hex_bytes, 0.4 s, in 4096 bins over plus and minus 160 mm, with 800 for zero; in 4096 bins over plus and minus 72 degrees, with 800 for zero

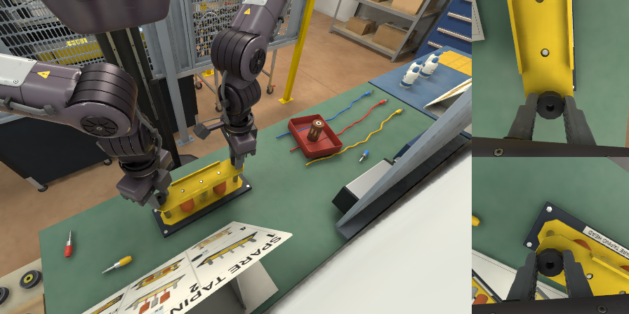R -167 463 249, 0 100 0, 38 0 93, 27. L 13 463 365, 0 100 0, -38 0 92, 28. Base. Camera 581, 2 78 63, 100 -3 0

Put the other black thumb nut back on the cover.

8008008008008017E6A4A8008008007FF8007E6A7F800800800
